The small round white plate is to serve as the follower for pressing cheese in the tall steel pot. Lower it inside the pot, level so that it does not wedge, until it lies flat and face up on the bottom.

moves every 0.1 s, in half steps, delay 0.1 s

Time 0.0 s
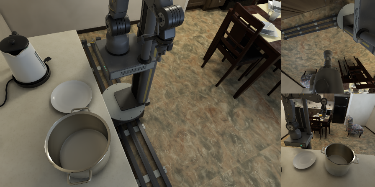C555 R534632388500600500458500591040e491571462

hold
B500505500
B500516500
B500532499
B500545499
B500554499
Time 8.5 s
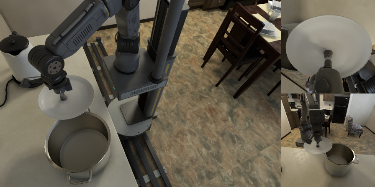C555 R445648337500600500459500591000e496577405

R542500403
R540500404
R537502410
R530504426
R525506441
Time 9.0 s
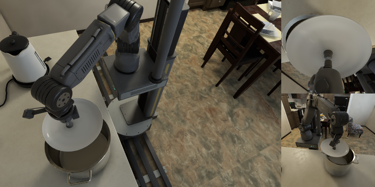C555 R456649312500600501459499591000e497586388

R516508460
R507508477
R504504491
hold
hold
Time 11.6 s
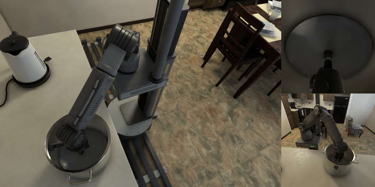C555 R458695306500600500459500591000e495603372

hold
hold
R500504500500500500530
hold
hold
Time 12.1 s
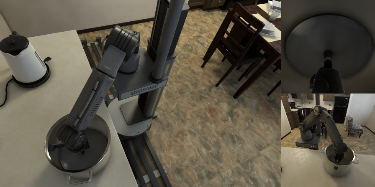C555 R458696306500600500459500591000e495603372

hold
hold
hold
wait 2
R500494500
R500484500
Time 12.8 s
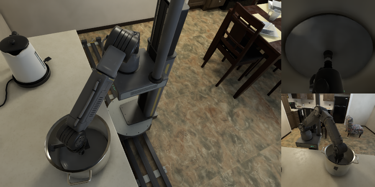C555 R458696306500600500459500591040e495603372

R500464500
R500444500
R500424500e511474522
R500406500e510470524
R500398500e507470526
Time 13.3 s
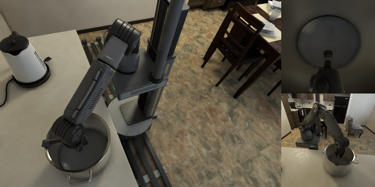C555 R458679305500600500459500591040e497596377

R498396501
R500398500
R502398499
R500404500
R500416500
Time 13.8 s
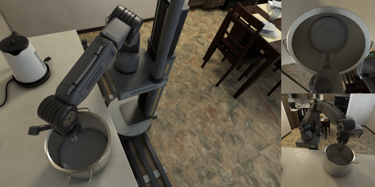C555 R458651306500600500459500591040e497590383

R500436500
R500458500
R500478500
R500492500
R500498500
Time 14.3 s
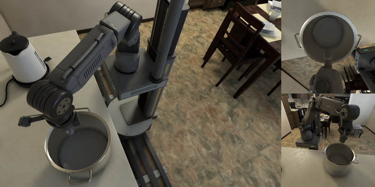C555 R458640306500600500459500591040e496589384

hold
hold
hold
hold
hold
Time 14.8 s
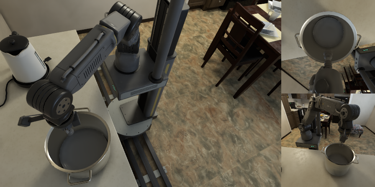C555 R458640306500600500459500591040e496589384

hold
hold
hold
hold
hold
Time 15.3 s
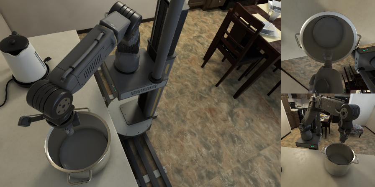C555 R458640306500600500459500591040e496589384

done
